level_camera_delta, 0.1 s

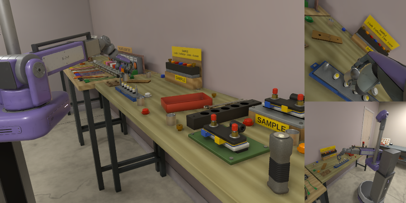R -184 283 1519, 0 100 0, 90 0 43, 31, tips 15 22 121, 24 68 123, 6 69 123, -8 29 64, -17 31 56. Base. Camera 387, -2 29 96, 100 8 0

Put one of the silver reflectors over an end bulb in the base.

R479505522500502500485t502522493i498489498m500488496r500500499l500500501
